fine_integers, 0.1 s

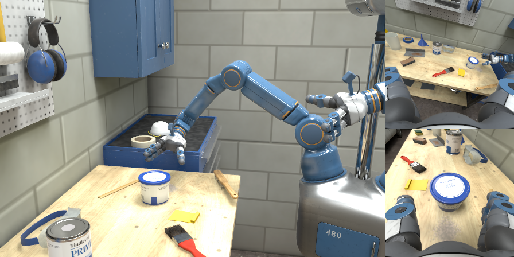R 256 -651 136, 88 15 -46, 17 -99 0, 115, tips 0 -72 116, 15 70 117, -15 70 117. L 392 -83 401, 42 -86 -29, -84 -49 23, 115, tips 0 92 100, 15 -88 106, -15 -88 106. Camera 1312 128 616, -82 -51 -27, -53 85 0
25583,-65095,13637,-25975,-2238,-15859,11460,0,-7166,11574,1529,7046,11743,-1529,7045,11743,39201,-8271,40139,18636,-8680,11805,11460,0,9177,9979,1521,-8795,10579,-1519,-8795,10579

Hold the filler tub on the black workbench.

25725,-65097,13234,-25982,-2236,-15863,11460,0,-7162,11576,1530,7043,11744,-1530,7043,11744,39211,-8271,40127,18637,-8673,11803,11460,0,9196,9955,1522,-9074,10257,-1519,-9074,10257
